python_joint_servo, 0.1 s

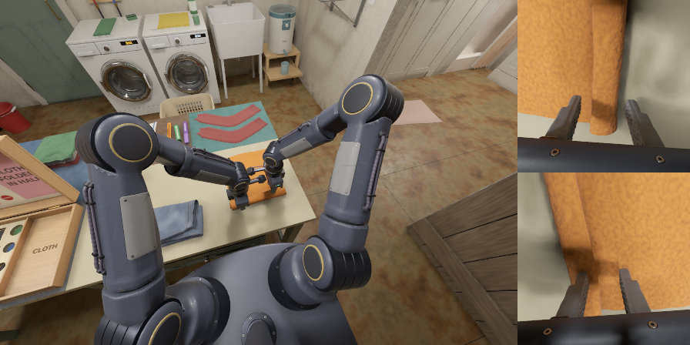R joints 10 43 13 114 -54 37 -42, 416 -187 850, 0 0 -100, 100 0 0, 36. L joints -28 56 11 108 -54 37 -7, 382 -43 859, 11 0 -99, -99 0 -11, 52. Torso joints 554. Base. Head -16 56. Camera 42 -21 1556, 54 -16 -83, -28 -96 0
right.servo_j([0.170, 0.748, 0.226, 1.989, -0.947, 0.644, -0.737])
right.gripper.move(0.036)
left.servo_j([-0.485, 0.979, 0.194, 1.876, -0.948, 0.645, -0.117])
left.gripper.move(0.052)
torso.move(0.554)
base.move(0.000, 0.000, 0.000)
head.move(-0.282, 0.971)

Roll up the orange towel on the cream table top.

left.servo_j([-0.491, 0.997, 0.180, 1.875, -0.961, 0.627, -0.103])
